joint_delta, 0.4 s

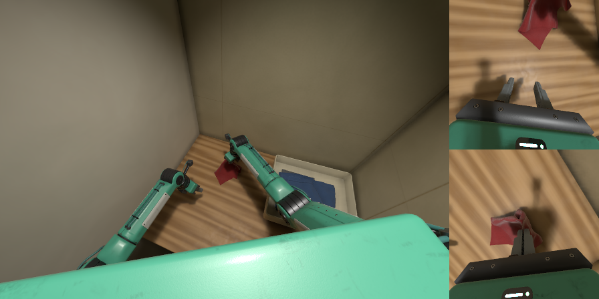R joints 29 5 -26 61 18 -72 -14, 674 -136 89, 20 11 -97, 54 -84 2, 2. L joints 14 16 -36 87 35 -69 -14, 532 72 97, 17 -38 -91, -71 -68 15, 44. Torso joints 921. Base. Head -9 52. Camera 130 -11 905, 61 -9 -79, -15 -99 0

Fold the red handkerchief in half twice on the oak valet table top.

R520469522405479612550502 B500500500 E501501
